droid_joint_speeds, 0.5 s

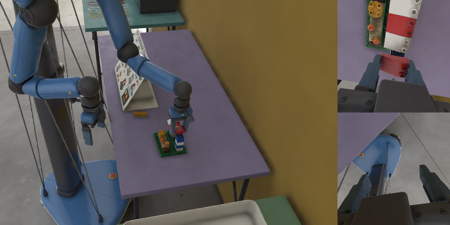R joints 6 -32 143 0 -111 -6, 229 -231 1024, 0 0 -100, 0 -100 0, 94. L joints -23 18 71 0 -90 145, 501 33 896, -1 0 -100, 85 52 -1, 47. Torso joints 833. Base. Camera 752 -1089 1969, -20 74 -65, 96 29 4

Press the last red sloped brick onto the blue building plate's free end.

[0.00, 0.00, 0.00, 0.00, 0.00, 0.00, 0.00, 0.00, 0.01, -0.05, 0.00, 0.04, 0.01, 0.60, 0.000, 0.000, 0.000, 0.000]
